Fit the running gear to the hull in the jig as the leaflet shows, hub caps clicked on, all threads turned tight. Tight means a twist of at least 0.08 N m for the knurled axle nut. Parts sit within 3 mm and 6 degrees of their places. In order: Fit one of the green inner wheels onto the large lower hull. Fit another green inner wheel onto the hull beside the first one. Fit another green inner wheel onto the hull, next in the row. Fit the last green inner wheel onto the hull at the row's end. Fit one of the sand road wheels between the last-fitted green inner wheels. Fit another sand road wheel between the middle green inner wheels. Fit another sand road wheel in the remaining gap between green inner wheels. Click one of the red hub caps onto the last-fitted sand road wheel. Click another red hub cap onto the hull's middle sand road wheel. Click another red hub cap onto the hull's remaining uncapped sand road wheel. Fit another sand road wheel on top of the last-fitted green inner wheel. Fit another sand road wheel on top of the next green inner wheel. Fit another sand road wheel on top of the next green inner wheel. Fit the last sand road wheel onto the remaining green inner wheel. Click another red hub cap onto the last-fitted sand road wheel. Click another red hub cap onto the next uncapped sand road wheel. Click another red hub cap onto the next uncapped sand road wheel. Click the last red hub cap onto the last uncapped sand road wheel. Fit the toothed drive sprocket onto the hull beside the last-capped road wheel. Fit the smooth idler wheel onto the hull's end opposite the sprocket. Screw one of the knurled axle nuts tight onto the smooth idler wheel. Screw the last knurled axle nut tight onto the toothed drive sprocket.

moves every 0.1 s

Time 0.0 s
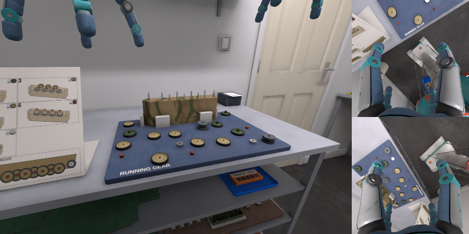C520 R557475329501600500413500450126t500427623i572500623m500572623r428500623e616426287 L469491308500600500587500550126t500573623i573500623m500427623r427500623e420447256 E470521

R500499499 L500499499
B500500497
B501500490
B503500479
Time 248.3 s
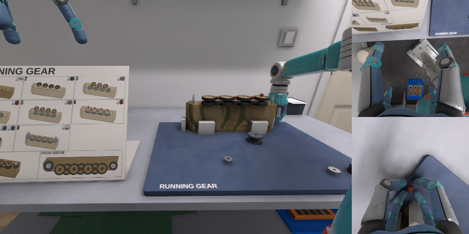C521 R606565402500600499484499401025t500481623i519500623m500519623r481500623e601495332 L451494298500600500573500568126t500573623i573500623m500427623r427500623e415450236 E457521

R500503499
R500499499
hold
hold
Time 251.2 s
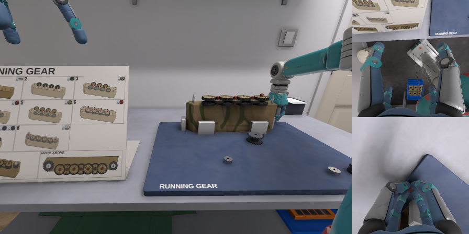C521 R606564402500600499484499401007t500490623i510500623m500510623r490500623e601494331 L451494298500600500573500568126t500573623i573500623m500427623r427500623e415450236 E457521

R500476499500505500500
R499466499500509500500
R496457498500511500500
R492452496500511500500
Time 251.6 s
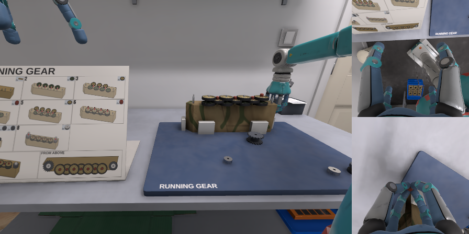C521 R605550401500600499472499404007t500490623i510500623m500510623r490500623e605486330 L451494298500600500573500568126t500573623i573500623m500427623r427500623e415450236 E457521

R486452492500511500500
R479456489500511500500
R470464485500510501500
R462473481499510501500
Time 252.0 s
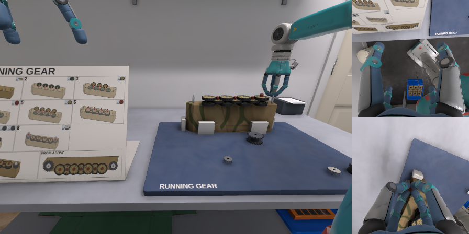C521 R598533398501600500458500409007t500490623i510500623m500510623r490500623e610471326 L451494298500600500573500568126t500573623i573500623m500427623r427500623e415450236 E457521

R458481479499511501500t500510494i486499492m500486492r514499492
R456485478499511501500
R456488478499511501500
R456491478500511500500
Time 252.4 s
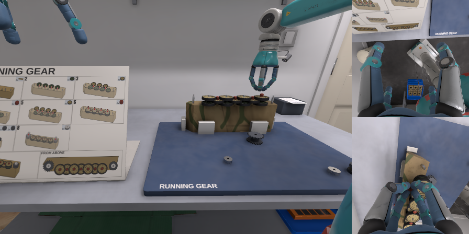C521 R577525387500600499443499418007t500490623i510500623m500510623r490500623e610463324 L451494298500600500573500568126t500573623i573500623m500427623r427500623e415450236 E457521

R462496481500511500500
R469499484499510501500
R478500489499508501500
R487500493500505500500
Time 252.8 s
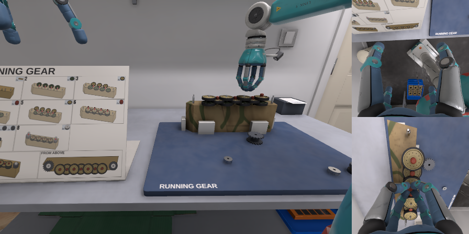C521 R564524381500600498432499426007t500490623i510500623m500510623r490500623e609465325 L451494298500600500573500568126t500573623i573500623m500427623r427500623e415450236 E457521

R494502496
R499504498
R501503500500500501500
R501502500i486499492r514499492
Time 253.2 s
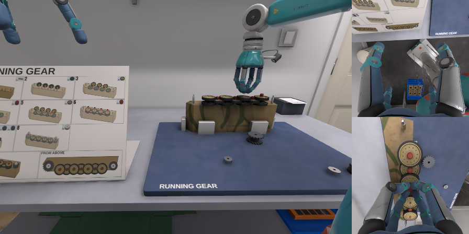C521 R562526380500600498430499428007t500490623i510500623m500510623r490500623e609466326 L451494298500600500573500568126t500573623i573500623m500427623r427500623e415450236 E457521

Ri486499492r514499492
Ri486499492r514499492
Ri486499492r514499492
Ri486499492r514499492
Rt500512493i483499490m500483490r517499490
R500500499t500514491i479499486m500479486r521499486
R500502499t500515491i478499486r521499486
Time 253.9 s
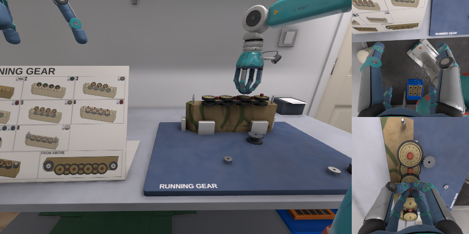C521 R561527379500600498430499428006t500490622i510500623m500510623r490500623e609466326 L451494298500600500573500568126t500573623i573500623m500427623r427500623e415450236 E457521

R500503500i478499486r521499486
R501503500i478499485r521499486
R501503499i478499486r521499486
R500504499i478499486r521499486
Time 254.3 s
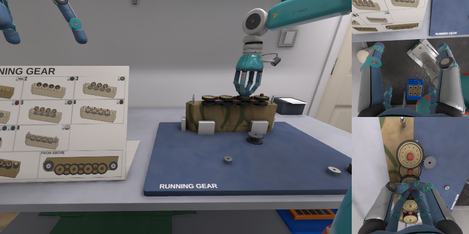C521 R562528380500600498430499428006t500490622i509500623m500510623r490500623e609467326 L451494298500600500573500568126t500573623i573500623m500427623r427500623e415450236 E457521

R500504500i478499486r521499486
R501504500i478499485m500479486r521499486
R501506499i478499485r521499486
R501507499i478499485r521499486
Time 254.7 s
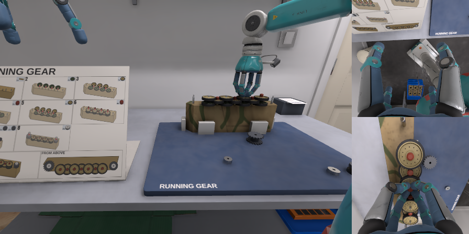C521 R561529380499600499430499428006t500490622i509500623m500510623r490500622e609468326 L451494297500600500573500568126t500573623i573500623m500427623r427500623e415450236 E457521

R501509500i479499486r521499486
R501511500i479499486r521499486
hold
R501500501
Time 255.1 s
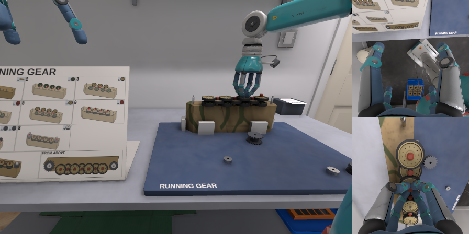C521 R561529380499600499430499428006t500490622i509500622m500510622r490500622e609468327 L451494298500600500573500568126t500573623i573500623m500427623r427500623e415450237 E457521

hold
hold
hold
hold
hold
